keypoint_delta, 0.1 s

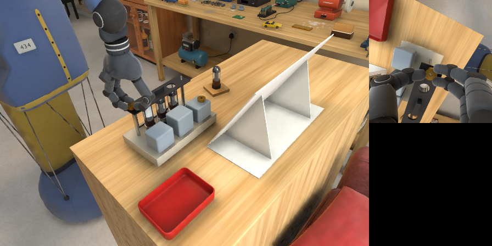R -186 443 624, 0 100 0, -89 0 45, 13, tips 0 -21 158, 15 15 160, -15 14 160. Camera 593, -5 63 77, 100 7 0

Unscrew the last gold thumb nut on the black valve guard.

R499499499490501514509501485t500513494i500489494m500490495
